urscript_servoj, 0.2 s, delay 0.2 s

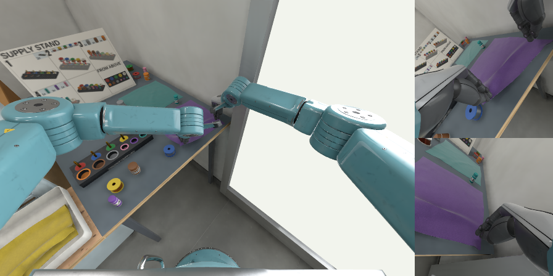R joints 81 11 -86 57 55 -49 34, 659 -44 43, 1 0 -100, 94 35 1, 0, tips 11 48 121, 22 45 124, 4 64 125. L joints 86 18 -100 95 43 -93 114, 527 87 43, 0 0 -100, -85 -53 -1, 0, tips 11 -44 124, 21 -45 124, 5 -57 124. Torso joints 307. Base. Head 0 50. Camera 145 0 518, 64 0 -77, 0 -100 0
servoj([1.4092, 0.2005, -1.4983, 0.9970, 0.9683, -0.8601, 0.6009]) # right
rq_move(255) # right
set_thumb([0.011, 0.048, 0.121]) # right
set_index([0.022, 0.045, 0.124]) # right
set_middle([0.004, 0.064, 0.125]) # right
servoj([1.4931, 0.3095, -1.7431, 1.6632, 0.7525, -1.6235, 1.9975]) # left
rq_move(255) # left
set_thumb([0.011, -0.044, 0.124]) # left
set_index([0.021, -0.045, 0.124]) # left
set_middle([0.005, -0.057, 0.124]) # left
set_torso([0.307])
set_base([0.000, 0.000, 0.0000])
set_head([0.0016, 0.8795])

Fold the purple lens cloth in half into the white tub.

servoj([1.4016, 0.1933, -1.4991, 0.9845, 0.9643, -0.8518, 0.5992]) # right
rq_move(227) # right
set_thumb([0.012, 0.030, 0.123]) # right
set_index([0.026, 0.062, 0.128]) # right
set_middle([0.004, 0.070, 0.125]) # right
set_thumb([0.019, -0.070, 0.111]) # left
set_index([0.019, -0.030, 0.116]) # left
set_middle([0.005, -0.052, 0.122]) # left
set_base([0.000, 0.000, 0.0001])
set_head([-0.0002, 0.8795])
